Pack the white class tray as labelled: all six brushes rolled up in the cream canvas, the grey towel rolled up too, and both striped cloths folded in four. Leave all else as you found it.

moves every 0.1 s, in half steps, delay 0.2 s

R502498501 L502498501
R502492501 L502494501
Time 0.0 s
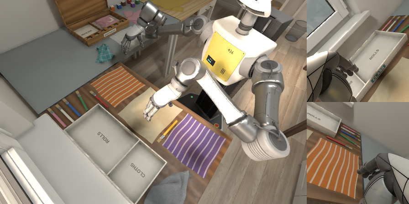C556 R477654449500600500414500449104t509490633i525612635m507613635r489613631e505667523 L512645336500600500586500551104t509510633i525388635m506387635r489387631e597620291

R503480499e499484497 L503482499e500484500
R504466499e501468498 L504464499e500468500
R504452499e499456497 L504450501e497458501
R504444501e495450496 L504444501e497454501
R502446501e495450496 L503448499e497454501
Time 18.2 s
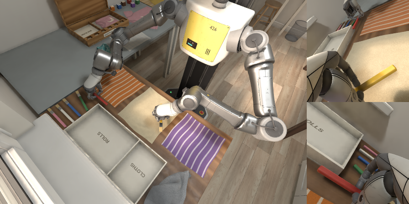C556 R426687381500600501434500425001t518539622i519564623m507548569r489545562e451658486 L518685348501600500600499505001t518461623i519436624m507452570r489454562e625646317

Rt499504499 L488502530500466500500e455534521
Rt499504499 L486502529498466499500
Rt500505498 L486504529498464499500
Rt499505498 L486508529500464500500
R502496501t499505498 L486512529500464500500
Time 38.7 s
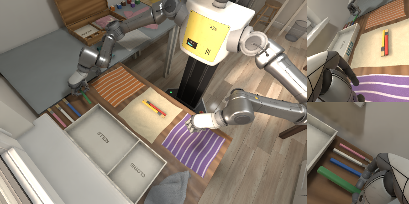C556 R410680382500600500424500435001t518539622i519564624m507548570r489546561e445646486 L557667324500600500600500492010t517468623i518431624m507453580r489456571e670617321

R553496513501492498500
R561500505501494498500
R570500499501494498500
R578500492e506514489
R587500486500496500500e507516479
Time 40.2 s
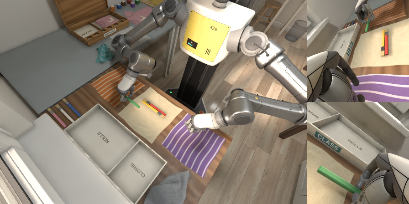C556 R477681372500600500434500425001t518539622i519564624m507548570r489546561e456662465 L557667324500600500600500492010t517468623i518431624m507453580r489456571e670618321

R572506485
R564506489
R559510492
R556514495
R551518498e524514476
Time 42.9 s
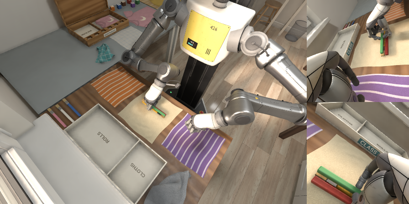C556 R508690367500600500435500424001t518539622i519564624m507548570r489546561e471673449 L557667324500600500600500492010t517468623i518431624m507453580r489456571e670617321

R499508504500504500500
hold
hold
hold
Rt501502499i500498499
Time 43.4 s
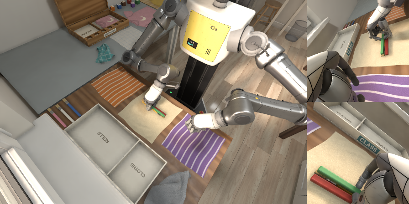C556 R508692367500600501433500426001t518539622i519564624m507548570r489546561e472674449 L557667324500600500600500492010t517468623i518431624m507453580r489456571e670617321

Rt500499500i500499500
Ri500501500
hold
Rt500499500i500501500
Ri500501500
Rt500497500i500504500
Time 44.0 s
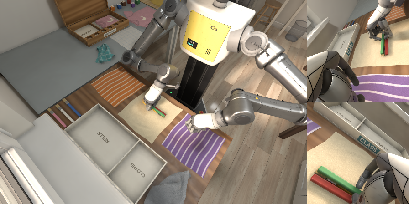C556 R508692367500600501433500426003t518538622i519566624m507548570r489546561e472674449 L557667324500600500600500492010t517468623i518431624m507453580r489456571e670617321

Rt500497500i500503500m500500501r500500501
Rt499497500i499501500m500499505r500498505
Rm500500507r500498507
Rm500500507r500498507
Rt500499500m500500505
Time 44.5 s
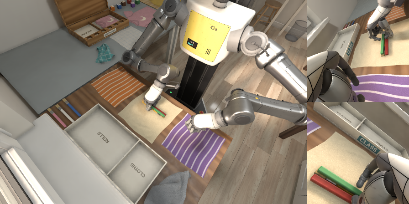C556 R508692367500600501433500426007t517534622i518569624m507547575r489544566e472674449 L557667324500600500600500492010t517468623i518431624m507453580r489456571e670617321

Rr500500503
hold
Rm499500501
R499494504
R497484503
R497476503t500499500i500501500
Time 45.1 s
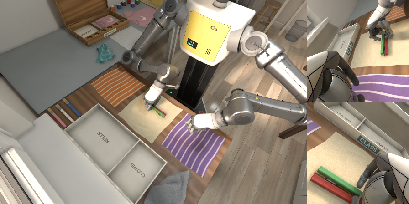C556 R508692367500600501433500426008t517533622i518569624m507547580r489544571e472674449 L557667324500600500600500492010t517468623i518431624m507453580r489456571e670617321

R497476503
R495478503
R492480504
R488482505
R484484505
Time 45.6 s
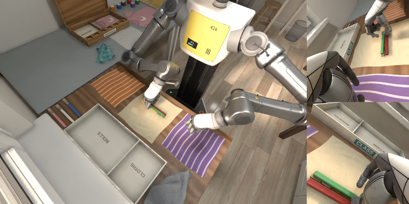C556 R506686368500600500433500426009t517532622i518570624m506547580r489544571e471672448 L557667324500600500600500492010t517468623i518431624m507453580r489456571e670617321

R474484508
R461484510e472484520
R450486513e465480529
R439486514e465480537
R430486515e462478545
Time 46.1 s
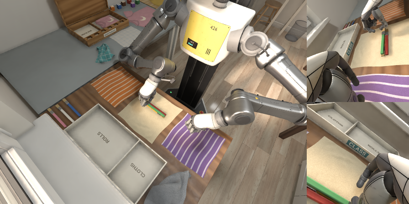C556 R498682369500600500433500426009t517532622i518570624m506547580r489544571e465669452 L557667324500600500600500492010t517468623i518431624m507453580r489456571e670618321

R423486517
R417486517
R408486517498498499500
R405488515
R402490517e468464555
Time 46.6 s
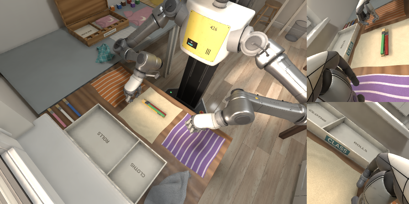C556 R476679373500600500433501425009t517532622i518570624m506547580r489544571e456662465 L557667324500600500600500492010t517468623i518431624m507453580r489456571e670617321

R400490516499500502500
R401488514
R402490510
R403492508
R405492507
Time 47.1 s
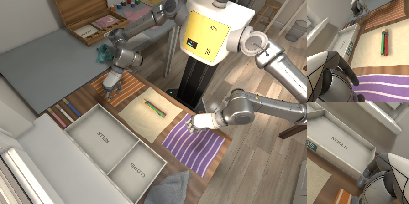C556 R449676376500600501434501425009t517532622i518570624m506547580r489544571e448653478 L557667324500600500600500492010t517468623i518431624m507453580r489456571e670617321

R408492504
R413494501499498502500
R419496497
R423498490
R423502484
